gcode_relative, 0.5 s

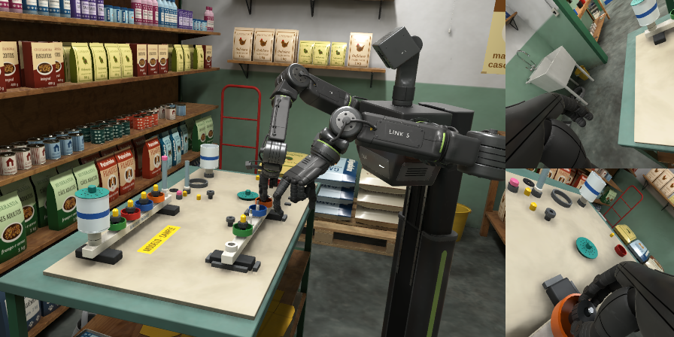R 456 -104 103, 0 0 -100, -16 -99 0, 20, tips 14 21 104, 21 53 106, 5 54 106, -9 36 47, -18 35 43. L 529 409 264, 0 0 -100, -98 -21 0, 69, tips 13 2 105, 20 -80 105, 5 -80 105, -8 -33 55, -18 -33 50. Base. Camera 834 1244 598, -23 -93 -28, -97 23 5

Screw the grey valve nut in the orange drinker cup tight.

T1 G91 G1 X0.8 Y0.2 Z-0.8 A0.6 B0.5 C43.8 S29.7
T1 M100 (thumb) -0.3 -13.1 2.1
T1 M100 (index) 0.5 12.0 1.9
T1 M100 (middle) 0.0 10.0 1.7
T1 M100 (ring) 1.3 -0.7 0.9
T1 M100 (little) -0.3 -1.2 -0.1
T2 G91 G1 X-0.5 Y0.4 Z0.1 A0.0 B0.0 C0.0 S69.0
